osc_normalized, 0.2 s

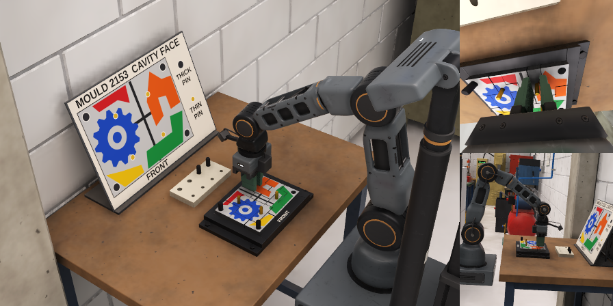R 413 33 57, 0 0 -100, 1 -100 0, 15. Base. Camera -335 1098 1165, 48 -63 -62, -80 -60 -2

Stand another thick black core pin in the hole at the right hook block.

[-0.001, 0.000, 0.034, 0.000, 0.000, 0.000, 0.54, 0.000, 0.000, 0.000]
